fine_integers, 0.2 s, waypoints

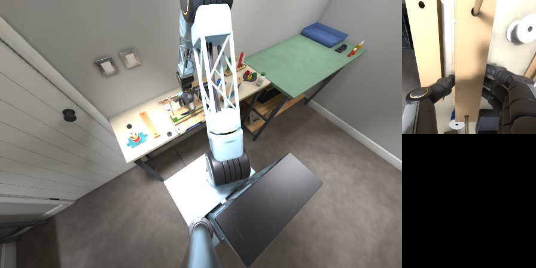R 606 -155 73, 4 0 -100, 100 -1 4, 53, tips 0 -39 175, 30 38 178, 0 38 178, -30 37 177. Base. Camera -7 164 864, 40 -29 -87, -59 -81 0
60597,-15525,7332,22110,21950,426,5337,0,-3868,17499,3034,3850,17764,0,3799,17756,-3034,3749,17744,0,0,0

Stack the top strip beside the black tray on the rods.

60642,-15506,7425,22116,21958,433,5504,0,-3968,17499,3034,3956,17765,0,3905,17758,-3034,3855,17746,7,0,-1
